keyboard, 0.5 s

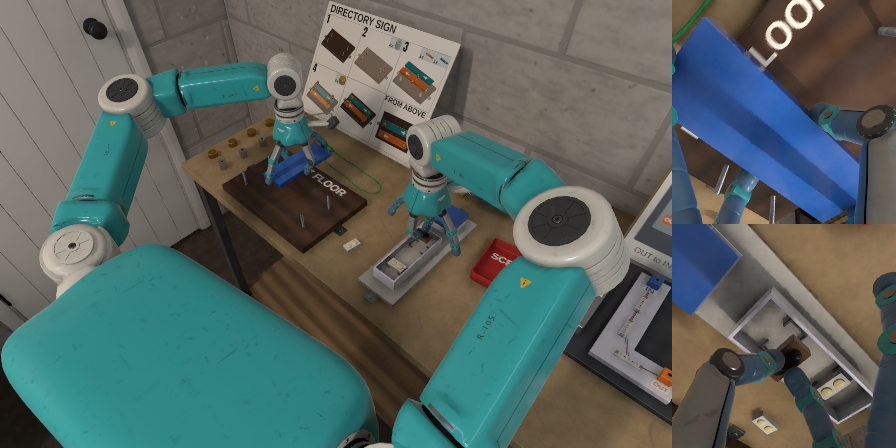R 135 630 561, 0 100 0, -71 0 -70, 5, tips 0 -9 122, 78 0 121, 0 9 122, -77 0 121. L -122 619 768, 0 100 -1, 70 0 -71, 51, tips 0 32 123, 86 0 115, 0 -33 123, -82 0 118. Base. Camera 704, -4 73 68, 100 5 0

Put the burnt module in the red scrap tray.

R> d93 r15 s29 q3 x5 index -1 0 1 L> x15 index 2 0 0
